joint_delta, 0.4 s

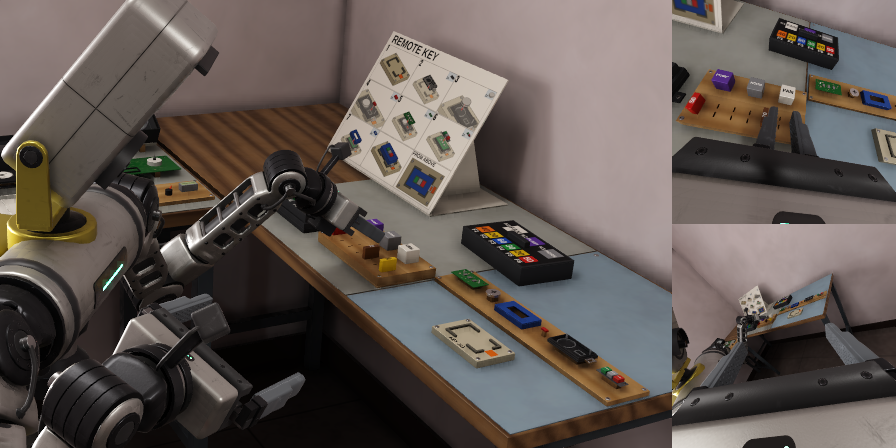R joints 26 48 36 121 -57 89 7, 327 -263 289, 38 91 -15, 83 -41 -37, 110. L joints -8 42 44 126 -152 88 23, 378 558 82, 65 49 -58, 60 -80 0, 18. Torso joints 220. Base. Camera 502 -1175 792, -10 92 -37, 99 13 7

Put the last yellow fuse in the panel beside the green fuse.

L517501440515466506542500 B500500500
